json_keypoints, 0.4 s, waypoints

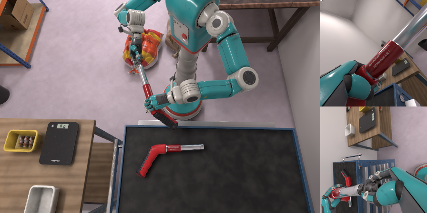R 337 11 1097, 42 91 0, 42 -20 -88, 15, tips 10 15 83, 16 38 84, 5 42 84, -7 26 44, -14 26 39. L 423 169 1080, 46 -36 -81, -75 34 -57, 0, tips 10 -25 79, 13 -36 80, 3 -34 79, -8 -34 77, -18 -45 72. Camera 516 388 1685, -18 -28 -94, -73 68 -6
{"right": {"points": [285.6, -97.4, 1097.3, 329.2, 14.7, 1112.6, 343.9, 7.8, 1081.9], "thumb": [9.9, 15.2, 82.9], "index": [16.3, 37.8, 83.5], "middle": [4.5, 41.8, 83.6], "ring": [-6.8, 26.2, 43.8], "little": [-13.9, 25.7, 39.0]}, "left": {"points": [368.5, 212.6, 1177.7, 415.6, 172.7, 1074.3, 430.6, 165.8, 1085.8], "thumb": [9.6, -24.9, 79.1], "index": [13.4, -35.9, 80.0], "middle": [2.7, -34.0, 78.5], "ring": [-7.8, -33.8, 76.9], "little": [-18.2, -45.3, 71.9]}}

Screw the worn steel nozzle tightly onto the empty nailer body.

{"right": {"points": [285.6, -97.9, 1098.2, 333.9, 12.0, 1107.3, 339.1, 9.5, 1088.1], "thumb": [10.9, 31.2, 78.9], "index": [15.3, 34.7, 81.5], "middle": [3.4, 33.4, 80.4], "ring": [-6.8, 26.2, 41.9], "little": [-13.9, 25.7, 37.0]}, "left": {"points": [368.7, 212.5, 1178.5, 415.6, 172.8, 1075.0, 430.6, 165.9, 1086.3], "thumb": [14.3, -50.7, 63.2], "index": [13.0, -22.9, 74.4], "ring": [-7.7, -33.1, 76.6], "little": [-18.1, -44.1, 71.9]}}
